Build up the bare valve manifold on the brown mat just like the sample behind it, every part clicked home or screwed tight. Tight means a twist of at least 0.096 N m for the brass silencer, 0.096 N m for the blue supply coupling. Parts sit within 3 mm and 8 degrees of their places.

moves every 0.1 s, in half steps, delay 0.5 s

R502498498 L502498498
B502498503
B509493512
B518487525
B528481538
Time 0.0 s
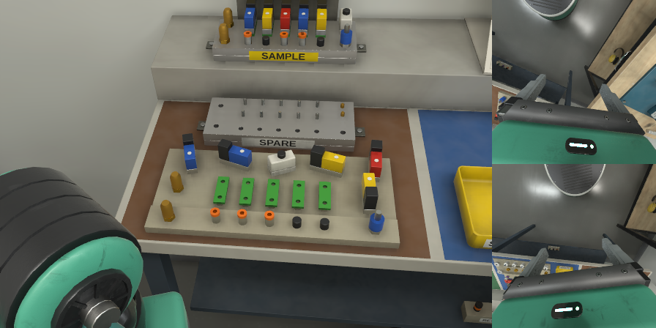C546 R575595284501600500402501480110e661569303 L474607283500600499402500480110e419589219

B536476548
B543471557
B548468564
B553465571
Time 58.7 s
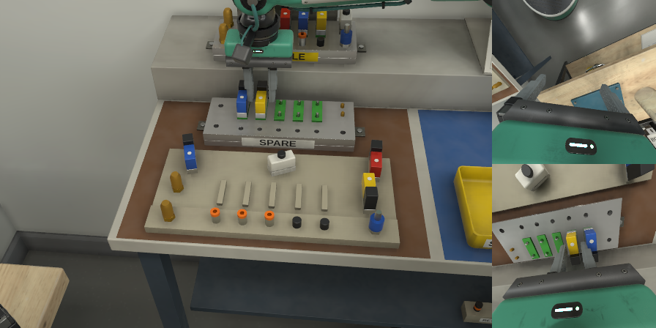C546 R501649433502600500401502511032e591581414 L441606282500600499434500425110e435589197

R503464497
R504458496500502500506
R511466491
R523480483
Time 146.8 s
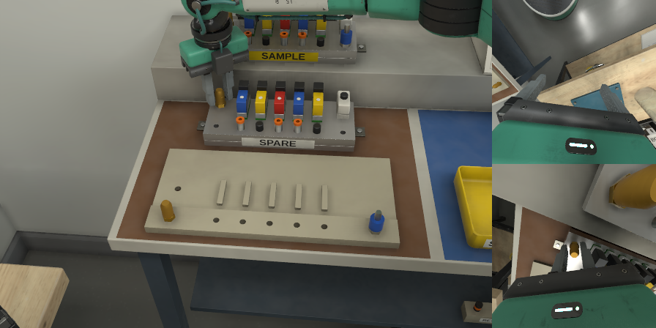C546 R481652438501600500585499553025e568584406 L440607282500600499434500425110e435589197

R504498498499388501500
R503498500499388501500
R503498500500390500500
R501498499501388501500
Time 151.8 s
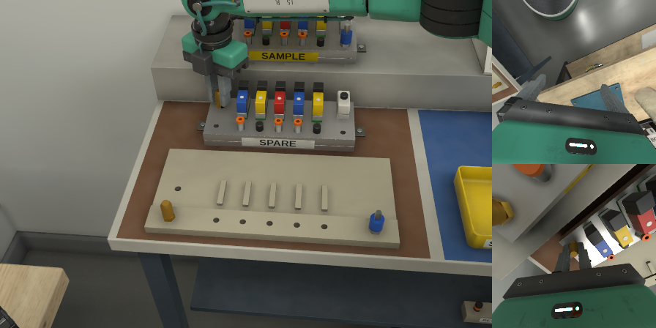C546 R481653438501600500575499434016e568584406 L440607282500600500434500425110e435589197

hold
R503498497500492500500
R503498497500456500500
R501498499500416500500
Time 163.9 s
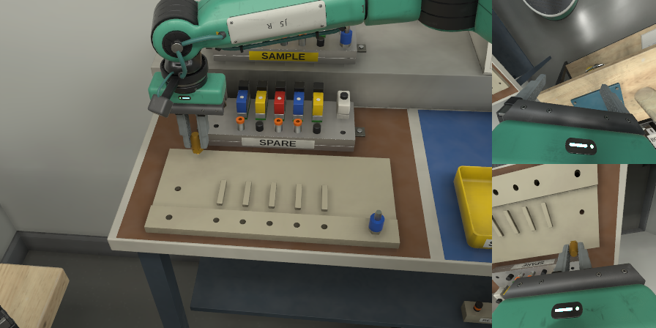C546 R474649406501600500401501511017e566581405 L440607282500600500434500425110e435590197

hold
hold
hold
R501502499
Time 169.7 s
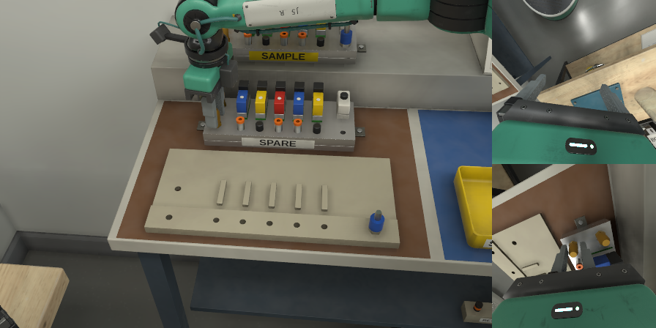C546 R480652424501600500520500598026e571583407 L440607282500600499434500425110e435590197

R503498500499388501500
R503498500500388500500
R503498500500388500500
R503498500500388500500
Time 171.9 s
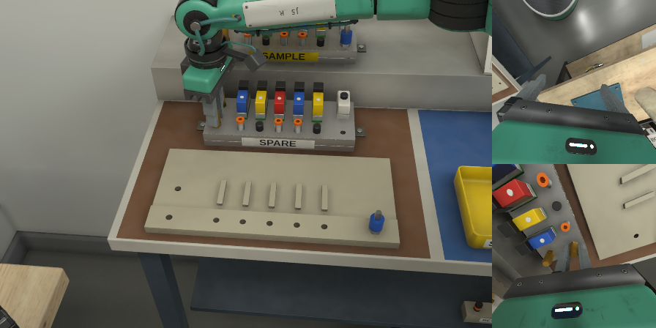C546 R480652423501600500467500406016e570583407 L440607282500600499434500425110e435589197

R503498500500612500500
R504498501500612500500
R504498501500614500500
R504498501500614500500
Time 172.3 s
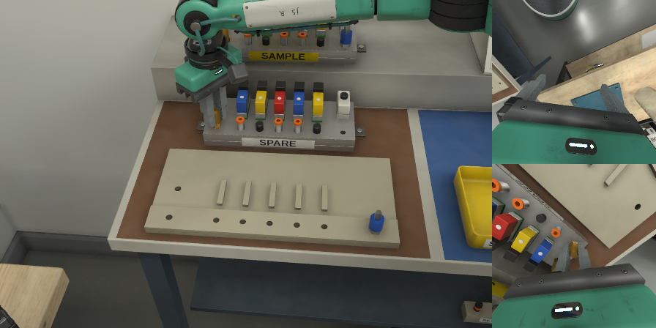C546 R480652423501600500423501436016e571583407 L440607282500600499434500425110e435589197

R504498501500612500500
R504498501500612500500
R504498501500612500500
R504498501500612500500
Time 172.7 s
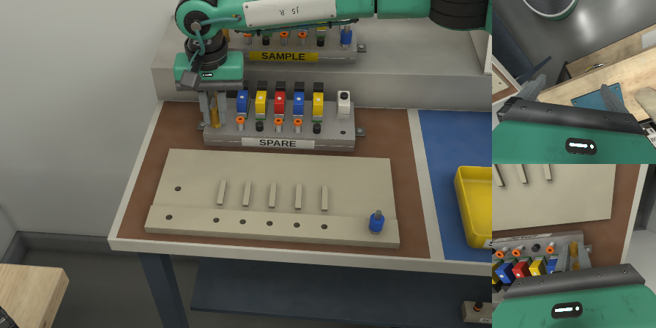C546 R480652423501600500401501514016e571582407 L440607282500600500434500425110e435590197

R504498501500614500500
R504498501500614500500
R504498501500614500500
R504498501500612500500
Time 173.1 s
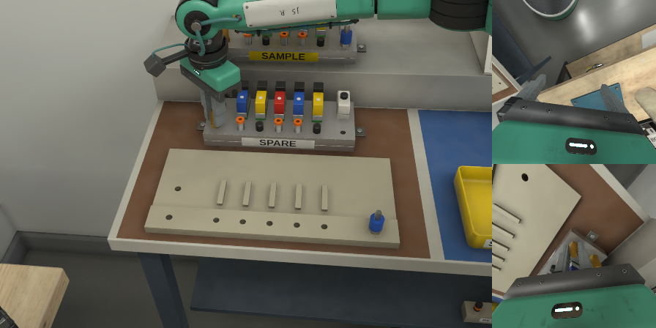C546 R480652423501600500444500583016e571583407 L440607282500600500434500425110e435590197

R506498500500612500500
R504498498500612500500
R504498498499614499500
R504498498500612500500
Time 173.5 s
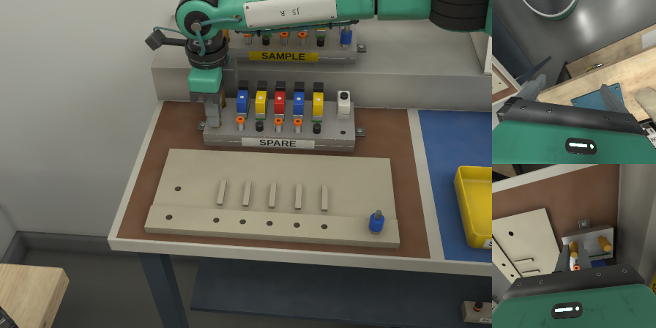C546 R480652423501600500524500597016e571583407 L440607282500600500434500425110e435590197

R503498500500612500500
R503498500500612500500
R503498500500612500500e491500495
R503498500500612500500
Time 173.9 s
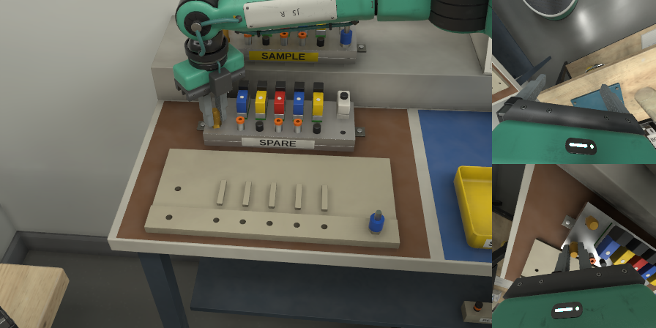C546 R480652423501600500588499547016e571583407 L440607282500600499434500425110e435590197

R503498500500612500500
R503498500500612500500
R503498500500604500514
R503498500500566500509
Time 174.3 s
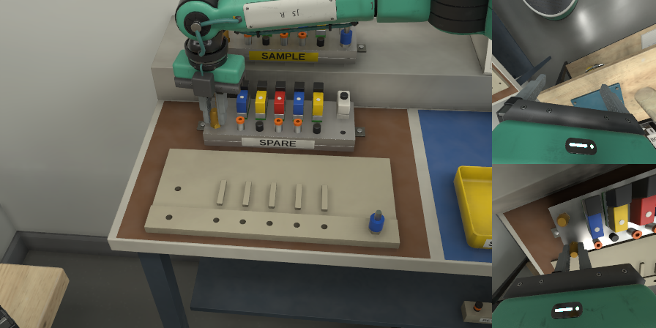C546 R480653423501600501594499466016e571584407 L441607282500600500434500425110e435590197

hold
hold
hold
hold
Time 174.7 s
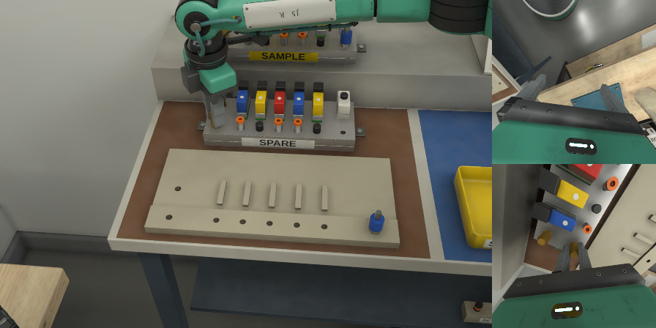C546 R480653423501600500547500412016e571584407 L441607282500600499434500425110e435589197

hold
hold
R503498500499492501500
R503498500499454501500
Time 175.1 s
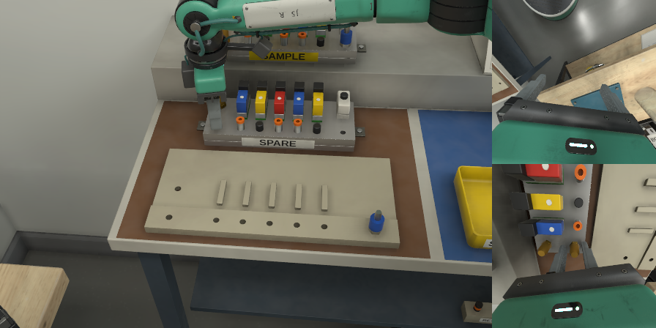C546 R480653424501600500510500400030e571584407 L440607282500600499434500425110e435589197

R503498500500412500500
R503498500501392501500
R503496500501388501500
R504498498500388500500
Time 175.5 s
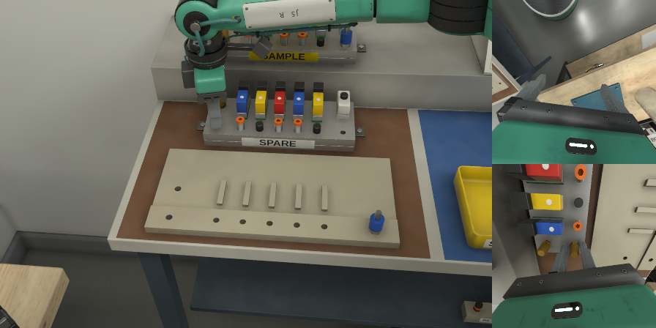C546 R480653423501600500510500401025e571584407 L440607282500600499434500425110e435589197

R503498500500388500500
R503498500500386500500
R501498499500388500500e490494496
R501498499500388500500
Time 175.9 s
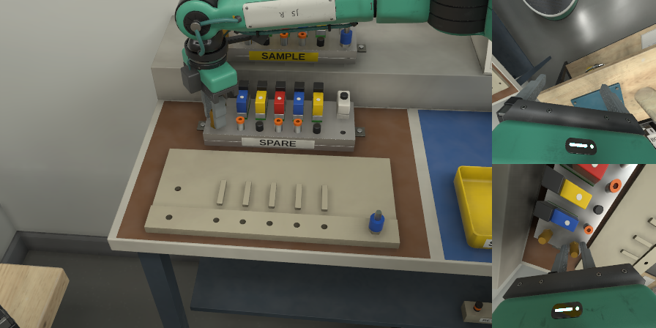C546 R480653424501600500559499420025e571584407 L440607282500600499434500425110e435589197

R503496500500388500500
R504498498500386500500
R504498498499388501500
R503498500499388501500
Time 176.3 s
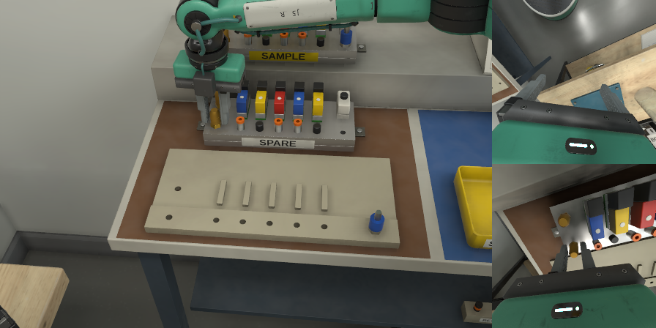C546 R480652424501600500600499490025e571584407 L440607282500600499434500425110e435589197

R503498500501388501500
R501498499501388501500
R503498500500388500500
R503498500500388500500
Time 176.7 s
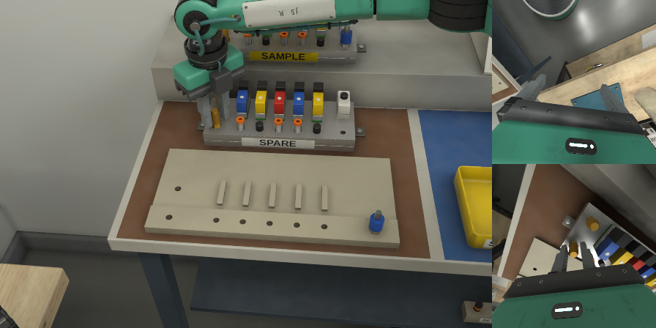C546 R480652423502600500574499567025e570583407 L440607282500600500434500425110e435589197

R503498500500388500500
R503498500500388500500
R501498499500386500500
R501498499500386500500
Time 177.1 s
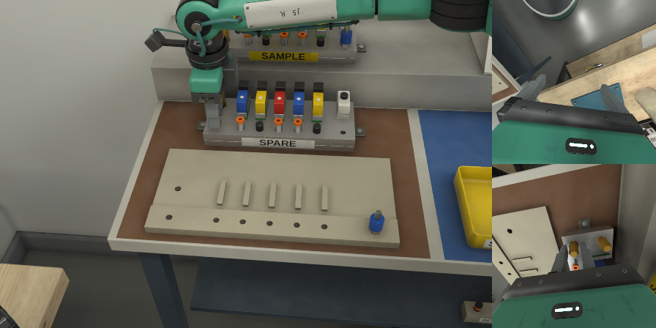C546 R480652423501600501500499600025e571583407 L440607282500600499434500425110e435589197

R503498500500388500500
R503498500500388500500
R503498500500390500500
R503498500500388500500
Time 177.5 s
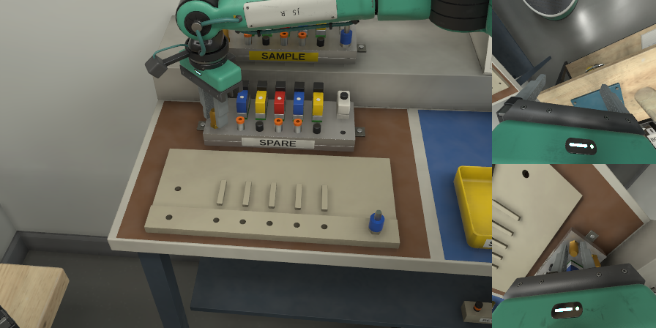C546 R480652424501600501426500567025e571583407 L440607282500600499434500425110e435589197

R503498500500388500500
R503498500500388500500e490494496
R503498497500394500500
R501498499500434500500
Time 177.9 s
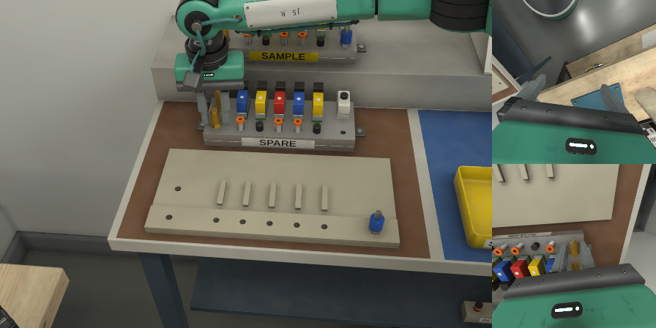C546 R480652424501600501401501490025e571583407 L440607282500600499434500425110e435589197

hold
R503498500
R504498498500500500475
hold
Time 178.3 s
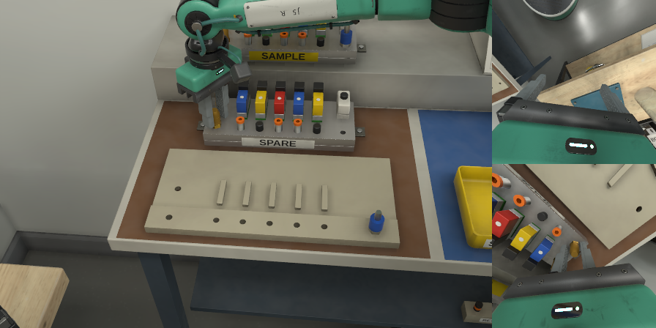C546 R480652424501600500441500419025e571582407 L440607282500600499434500425110e435589197

hold
hold
hold
hold
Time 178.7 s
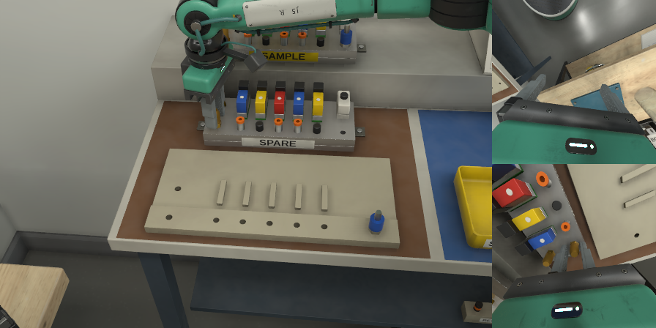C546 R480652423501600500466500406025e571582407 L440607282500600499434500425110e435589197

hold
hold
R504498501
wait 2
R504498501500546500500
R504498501500592500500
R504498501500612500500
R504498501500612500500
R504498501500612500500
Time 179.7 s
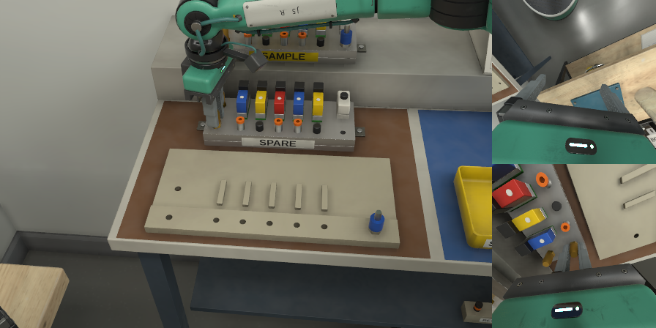C546 R480652423501600500467500406016e571582407 L440607282500600500434500425110e435589197

R504498501500614500500
R504498501500616500500
R504498501500614500500
R506498502500614500500
